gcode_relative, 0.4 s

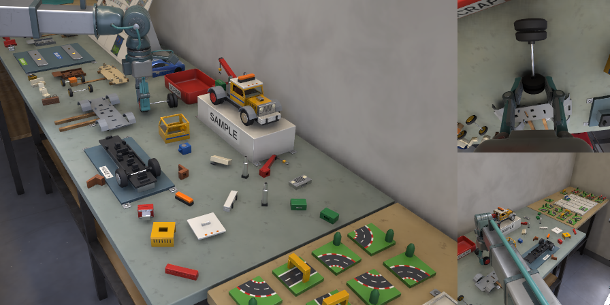R 722 -230 30, -1 0 -100, -10 -99 0, 41. Base. Camera 386 -1425 620, 39 76 -53, 89 -45 1

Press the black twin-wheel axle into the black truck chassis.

G91 G1 X-27.9 Y-31.8 Z40.7 A0.0 B0.1 C2.2 S37.1
